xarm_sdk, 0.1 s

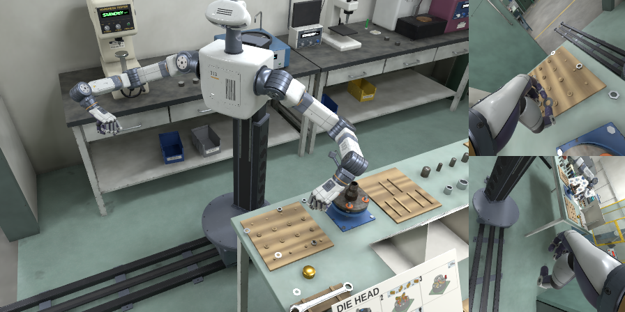R 440 -420 968, 24 9 -97, -36 93 0, 22, tips 16 21 107, 17 72 108, 7 44 74, -10 40 66, -22 39 60. L 313 535 900, 0 0 -100, -81 59 0, 10, tips 18 -29 107, 18 -64 108, 6 -44 65, -10 -42 59, -22 -41 53. Base. Camera 1307 775 1906, -67 -41 -61, -52 85 -1
right.set_servo_cartesian([439.7, -420.5, 968.4, -179.7, 14.6, -158.9])
right.set_gripper_position(194)
right.move_thumb(16.2, 21.1, 106.5)
right.move_index(16.6, 72.3, 107.7)
right.move_middle(6.5, 43.7, 74.1)
right.move_ring(-9.9, 40.1, 66.1)
right.move_little(-21.7, 38.6, 59.6)
left.set_servo_cartesian([313.4, 534.9, 899.7, -179.9, 0.2, -126.2])
left.set_gripper_position(90)
left.move_thumb(17.7, -28.8, 106.6)
left.move_index(17.9, -63.6, 108.0)
left.move_middle(6.3, -44.3, 65.4)
left.move_ring(-10.1, -42.3, 58.5)
left.move_little(-21.9, -41.2, 53.3)
base.move(0.0, 0.0, 0.0)

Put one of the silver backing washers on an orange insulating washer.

right.set_servo_cartesian([439.6, -420.7, 968.3, -179.7, 14.6, -158.9])
right.set_gripper_position(195)
right.move_thumb(16.2, 21.5, 107.0)
right.move_index(16.6, 72.9, 107.7)
right.move_middle(6.6, 43.8, 74.2)
right.move_ring(-10.0, 40.0, 66.0)
right.move_little(-21.4, 38.6, 59.5)
left.set_servo_cartesian([309.9, 582.0, 927.7, -179.9, 0.2, -127.2])
left.set_gripper_position(57)
left.move_thumb(17.4, -30.7, 104.9)
left.move_index(18.6, -59.4, 106.0)
left.move_middle(6.3, -44.3, 66.4)
left.move_ring(-10.1, -42.4, 58.6)
left.move_little(-20.8, -40.2, 53.6)
